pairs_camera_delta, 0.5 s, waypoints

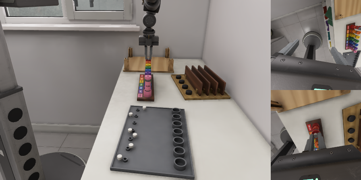R 76 -194 1207, 0 90 43, 100 2 -6, 14. L -296 -492 1181, 0 91 42, 85 22 -47, 110. Camera 473, 0 -91 -42

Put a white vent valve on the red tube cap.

R: position x=+0 y=+1 z=-1 rotation rx=-0.5 ry=-0.5 rz=-0.2 grip=+17 | L: position x=+1 y=+0 z=+1 rotation rx=+0.0 ry=+0.0 rz=+0.1
